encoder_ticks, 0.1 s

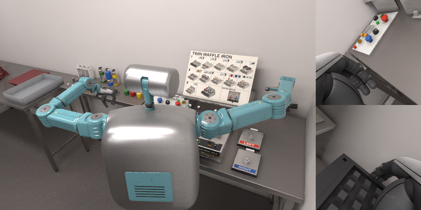R joints 118 75 -119 52 100 -49 -1, 512 -700 130, 0 0 -100, 91 -41 0, 96, tips 16 -18 120, 21 111 121, 4 111 123. L joints 92 77 -75 107 98 -63 -11, 488 339 170, 0 0 -100, -77 64 0, 29, tips 15 -25 125, 24 -68 125, 7 -69 125. Torso joints 283. Base. Camera -677 -145 909, 83 12 -54, 9 -99 -9
3390,2906,699,2636,3191,1496,2032,96,16,-18,120,21,111,121,4,111,123,3098,2930,1197,3269,3167,1332,1923,29,15,-25,125,24,-68,125,7,-69,125,283,0,0,2048

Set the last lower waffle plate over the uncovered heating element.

3495,2902,700,2644,3140,1401,2046,96,16,5,125,21,95,126,4,102,125,3097,2930,1196,3267,3167,1334,1922,29,15,-25,125,24,-68,125,7,-68,125,283,0,0,2048
